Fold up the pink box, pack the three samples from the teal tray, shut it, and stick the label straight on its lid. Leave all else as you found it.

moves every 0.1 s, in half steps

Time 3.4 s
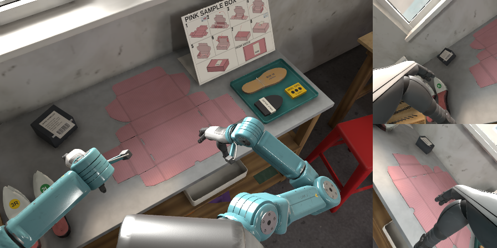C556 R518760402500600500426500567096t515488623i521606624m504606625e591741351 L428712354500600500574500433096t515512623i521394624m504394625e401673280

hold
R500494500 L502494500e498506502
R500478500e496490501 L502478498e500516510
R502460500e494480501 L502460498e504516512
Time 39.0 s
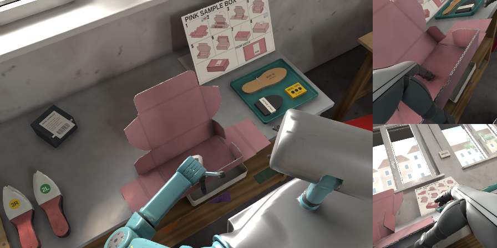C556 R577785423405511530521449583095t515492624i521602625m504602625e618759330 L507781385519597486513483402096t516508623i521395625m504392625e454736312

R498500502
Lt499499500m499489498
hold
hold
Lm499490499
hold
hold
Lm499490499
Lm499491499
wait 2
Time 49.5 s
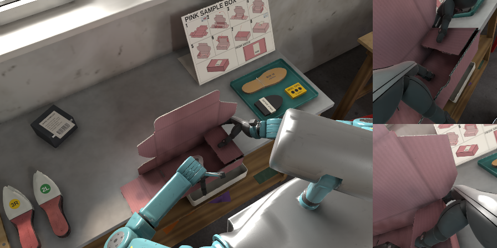C556 R523772424417549473485526595090t516497625i521604625m503598625e637731398 L507781385519597486512483402096t515513623i521395625m504393625e454736311

R506502513502538475500t496500500i500497501m500501500
R507500517500544474500t497501500i500497501m500502500
R509502509500540476500t497502500m500502500
R517502493499532480500i500501500m501502500e474518492 Lm498496500
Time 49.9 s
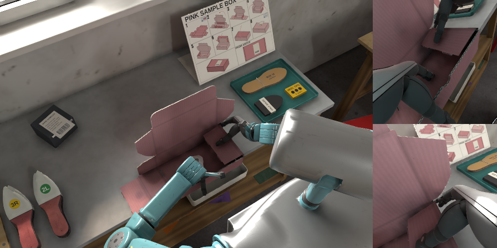C556 R525772426422563496516527595091t514495624i521600626m503600625e631738394 L507781384519597486512483402096t515512623i521395625m504392625e454736311

R521504478500512490500
R517506469504490501500t498502500
R512508474505482507500m500501500 Lm498496500
R506506487t498500500
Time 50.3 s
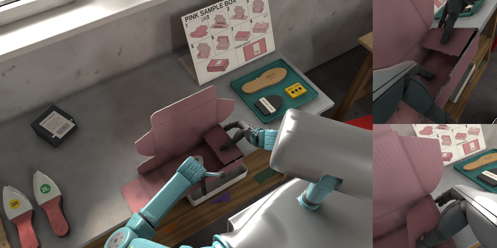C556 R529772420422562494512524596089t516497625i521601626m504601625e635738392 L507781385519597486512483402096t515512623i521395625m504392625e454736311

Lm498497500
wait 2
Ri500501499 Lt500499500
hold
Lm498498501
R498502500
Ri500502498 Lt500501500
Ri500502498
Ri500502498
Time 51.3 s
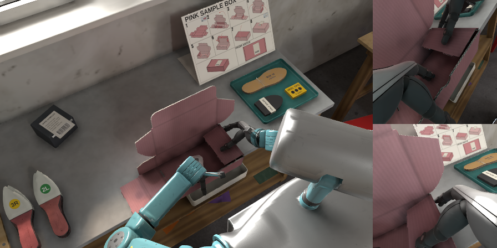C556 R529773420422562494512524596090t516497625i521600626m504602625e636738392 L507781385519597486512483402096t515513623i521395625m504393625e454736311

Ri501504497
Ri501505497
Ri501505496 Lm498498501
Ri500502499
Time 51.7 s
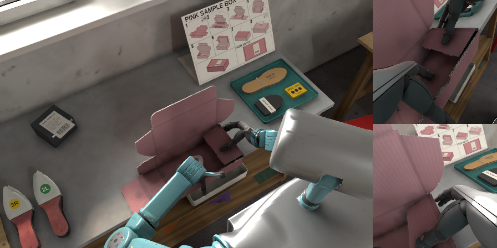C556 R529773420422562493511525596092t516497625i522604623m504602625e636738392 L507781385519597486512483402096t515513623i521395625m504393625e454736311

Ri500498502 Lt500499501
Ri499495503
Rt498501500m500499500 Lm498499501
R500504500500504498500t499504501i500492501m500495500 Lt500497501
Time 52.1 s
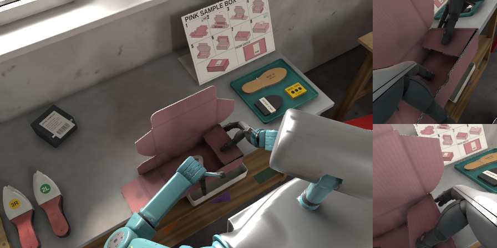C556 R529773420422562493511524596090t516497625i521602625m504602625e636738392 L507781385519597486512483402096t515514622i521395625m504393625e454736311

R502504498497512494500t499504500i500498500 L499520494m498499500
R502504498497518492500t499503500m500495500 L501520492
R498504500497516492500i500502500m500495500
R496504501497514494500t499503499m500495500 Lm499500501
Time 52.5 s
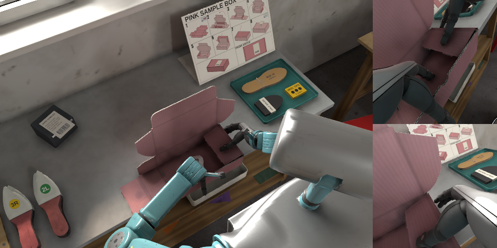C556 R529773420424565500522526594085t516498625i521600625m504596625e632740391 L507781384519597486512483402096t515512623i521395625m504392625e454736311

R496504503497514494500m500495500 Lm499501501
R498506502497516494500t499504500m500495500
R496506503497516494500t499507500m500495500
R496506503499518494500t499508500m500495500e471512498 Lm499502502
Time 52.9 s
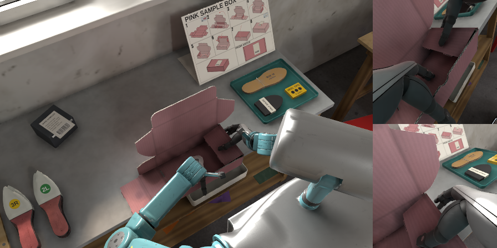C556 R529774420427568506533527590080t516500624i521601625m504590625e628743390 L507781384519597486512483402096t515511623i521395625m504392624e454736311

R496506503499520494500m500495500
R496508501499522492500t499507500m500495500 Lm499503502
R496508503501524492500t499502500m500495500
R496510503500528490500m500495500 Lt500500499
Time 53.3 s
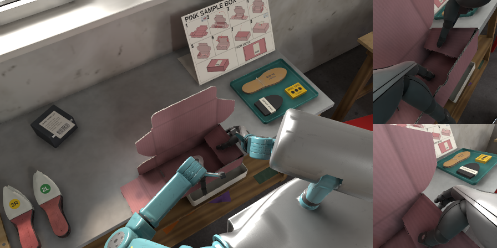C556 R529775420432571517548526584073t516504624i521601625m504584625e620747388 L507781384519597486512483402096t515511623i521395625m504392625e454736311

R496510503498530490500m500495500 Lm499503502
R495512505496536488500m500495500
R493512505494540487500m500495500 Lm499504502
R493512505490542485500m500495500e423506490 Lt500499501
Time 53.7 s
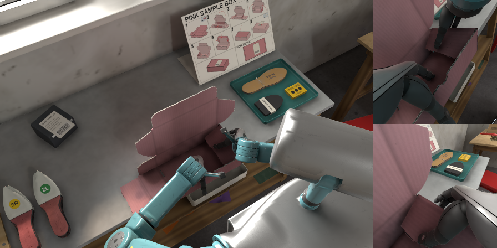C556 R529777421444577530569524568071t515503624i521601625m504578625e608750385 L507781384519597486512483402096t515513622i521395625m504392625e454736311

R495510507488542486500m500495500e424500494 Lt500501500m499505502
R497510505490532485500m500495500 Lt500503499
R500508500492514487500m500495500 Lt500504498
R504508499494502491500t501510501i500495501m500498499
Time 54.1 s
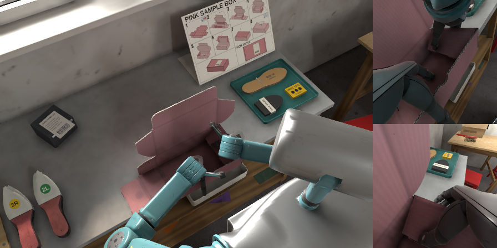C556 R529779422459584535584521550069t515503624i521601625m505573626e596750384 L507781385519597486512483402096t515516621i521395625m504393625e454736311

R504508499495498493500 Lt500501499
R504508497494498491500t499511501i500495501e488510478 Lt500499500
R504506499496498490500t498507500m500499500e482522450 Lt500499500m498505501
R508506499498500490500t499506500e481524444
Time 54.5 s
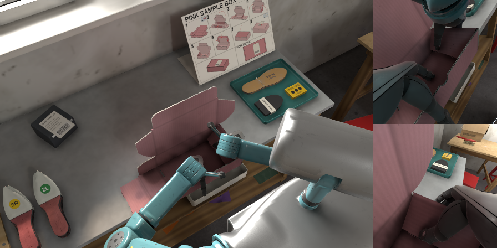C556 R530780421463588531585518550059t517510625i521595626m505572624e594752379 L507781385519597486512483402096t515517620i521395625m504393625e454736311

R508506499502500488500i500498500m500499500e483516458
R508504499504500487500t499505500m500498500e485510470
R506504499504500487500i500498500e486506476
Rt499505500
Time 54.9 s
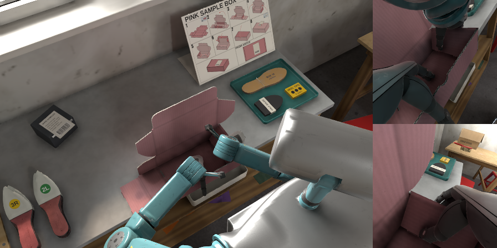C556 R531781420471590532586510550055t517511625i521593626m505570625e590755372 L507781385519597486512483402096t515517620i521395625m504393625e454736311

Rt498505499i500499500m500498500
Rt498505499i500498500
Rt498505499 L500500500500500500500m498505502
Rt499506500i500498500m500498500
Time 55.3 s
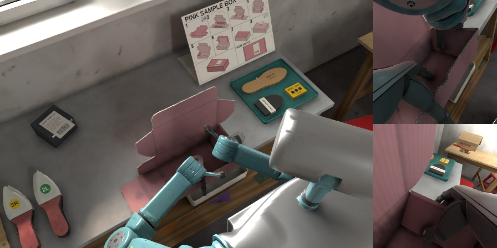C556 R532781420472590533586509550052t516513624i521591626m505568625e590755372 L507781385519597486512484402096t515517620i521395625m503395626e454736311

Ri500498500 L500502502m499503501
Rt499505500i500497500m500497500 Lt500498501m501498499
R498500500t499506499i500497499m500496499 Lt500497501m502497499
R500500500500500498500t499508499i500496500m500495499 L500506498496500499500t500498501m502496499
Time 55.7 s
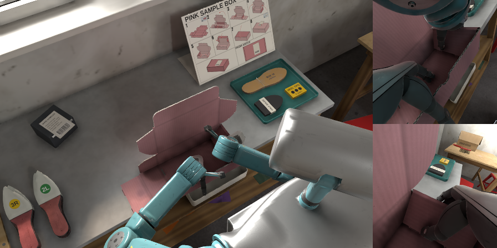C556 R532781420472590533586509550047t516516624i521588626m505568625e590755372 L507781385519597486512484402096t515516620i521395625m503397626e454736311

R504500499503500491500t500509499i500496500m500494499e491504483 L501514492492500499500m502496499
R506500499504498489500t500510499i500495500m500492498e488506474 L502518488489500498500t499501500
R506502497503498491500t500510498i500495499m500493498 L502520489m501496500
R504502499498500498500t500511498i500494499m500492498 Lt499501499
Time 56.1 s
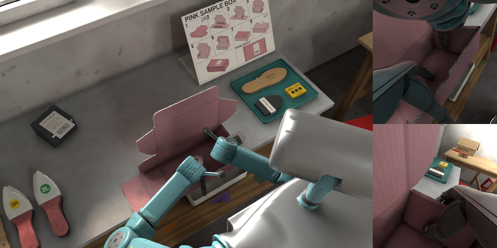C556 R533781420476591534586503551038t516521624i521584626m505564625e588755368 L507781384520597484513481403096t515515621i521395625m505393624e454736311

R502498502493500509500t500512498i500494499m500491498 Lm500498502
R502496502490500516500t500512498i500494500m500490498
R502496502489500518500t500511498i500494500m500488497
R502496502487500520500t500512497i500493499m500486495
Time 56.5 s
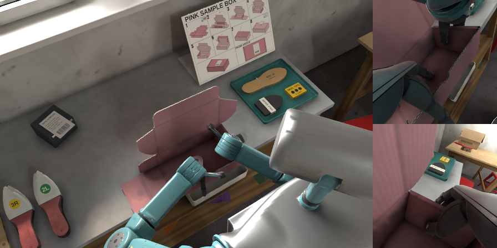C556 R533780420469591529585513551027t516527623i521576625m504563626e590756367 L507781384519597485513483402096t514517620i521395625m505394625e454736311

R502496502487500520500t501514497i500493499m500485495 Lm499498502
R502496502489500520500t501516496i500494499m500483494
R500494502489500520500t502517495i500495499m501482493 Lt501500501
R500494502489500518500t502517495i500495499m501480492 Lt501500500
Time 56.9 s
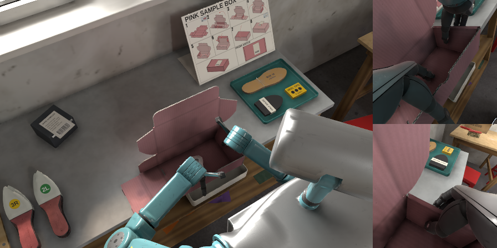C556 R534779421456587521582529549022t515529624i521568624m503563628e593757366 L507781384519597486513483402096t514516620i521395625m504394625e454736311

Rt502518495m502479491 Lt501499501
Rt502519494i500497499 Lt500497502m500497501
R496498499t503520494m502478490 Lt500496503
hold
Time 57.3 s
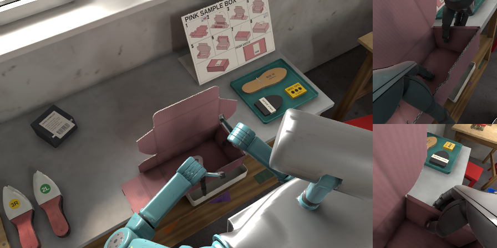C556 R534779420453586519581534548019t516529624i521564623m506564628e593758365 L507781384519597486513483402096t515513622i521395625m504394626e454736311

Rt502521493i500498500m499477489
Rt501522492i500498500m497476489 Lm500497501
hold
R496496503499500506500t502525491i500497499m498475488 Lm500497500
R496494503496500511500
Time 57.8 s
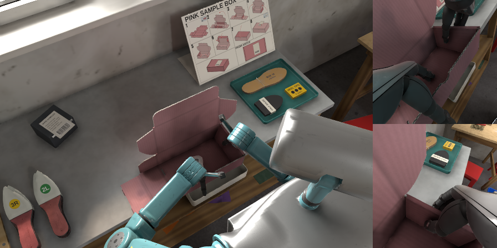C556 R534779420452586519581535548018t516530624i521562623m506564628e594758365 L507781384519597486513483402096t515512623i521395625m504394626e454736311

R498494502494500511500i500497499m499474487 Lm500496500
R500496498492502511500t507526490m504476489
R498496498494502511500i500499500m504474487
Rm501473486
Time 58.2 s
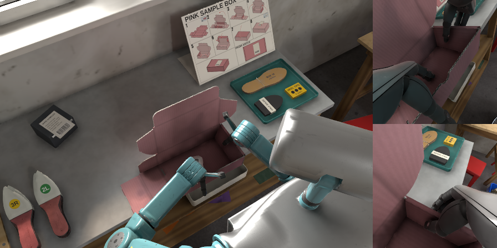C556 R534779420447584516579541546018t516530624i521561622m506564629e594758364 L507781384519597485513483402096t515512623i521395625m504394625e454737311

R496494503499500504500
hold
Rm502475488
Lm500495501
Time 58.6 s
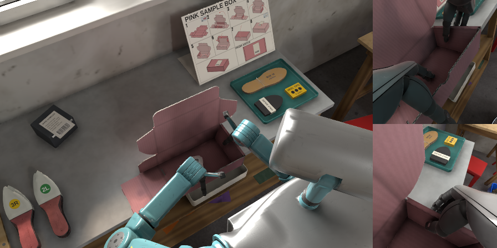C556 R534778421447583516578541547018t513529624i521561622m502564629e594758364 L507781384519597485513483402096t515512623i521395625m504394625e454736311

hold
R495500497500502500500
R495504497504502489500 Lm500494501
R495506495509502480500t509526490i499500500m506474486
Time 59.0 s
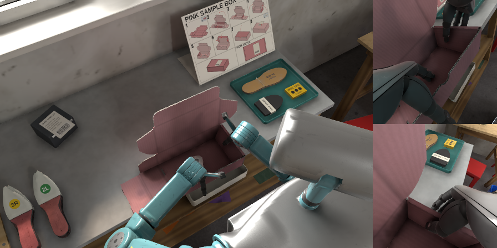C556 R534778421450585519580536548018t513530624i521561622m499564628e594758365 L507781384519597485513483402096t515512623i521395625m504394626e454736311

R495510497512502476500m506471484 Lm500494500
R496514499512502476500
R496516501512502474500t505523492e486494514
R496518503514502473500
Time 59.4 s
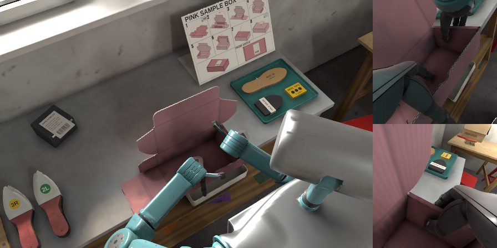C556 R534779420465590528584517551016t518531623i520563623m503562628e591757366 L507781384519597486513483402096t515512623i521395625m504393625e454736311

R497522505514502471500t501522492i500497499
R499522504512502476500 L501520496
R501520506506502485500t499527489m501482492
hold
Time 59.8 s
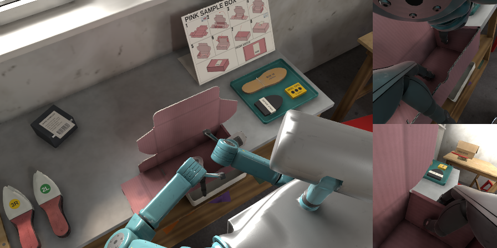C556 R533780420478590536585500552016t520532623i520563623m503561628e588756368 L507781384519597486513483402096t515512623i521395625m504393625e454737311

R503520508
hold
hold
R503514508493504505500 Lm500496500
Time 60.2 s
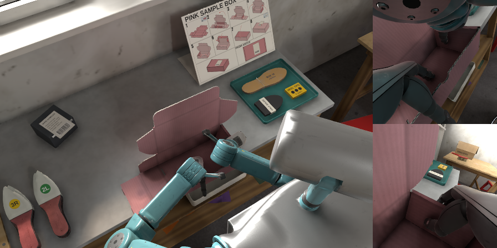C556 R533780419478591536585499552016t520533623i520564623m503562628e588756368 L507781384519597485513483402096t515512623i521395625m504393625e454737311

R503506508488504512500
R503500508486502516500
R503494506487502518500 Lm499496501
R501494504492502513500
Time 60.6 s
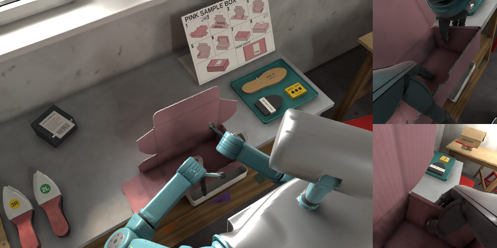C556 R533779420468590528585515551016t517532623i520563623m502563629e590756367 L507781384519597485513483402096t515512623i521395625m504394625e454737311

hold
hold
Rt503525490m502479491 Lm500495500
R498496502498500502500
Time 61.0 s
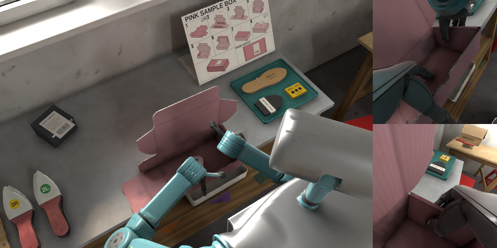C556 R533779420467590528585515550013t517535623i520563623m502563629e590757367 L507781384519597485513483402096t515512623i521395625m504394625e454737311

R500496502495500509500
R502496502492500513500
R502496502490500516500t504520491i500496499m504478490
R500496500492502513500t504524490i500492498m504473489
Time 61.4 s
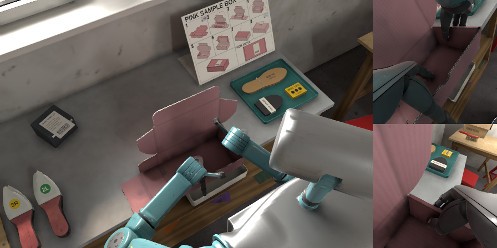C556 R534779420460588523583525550010t517537622i520562623m502563629e591757366 L507781384519597485513483402096t515512623i521395625m504394625e454737311

R500496500495502509500 Lm500494500
hold
R496496499498500502500i500494498m500473487
R496496499
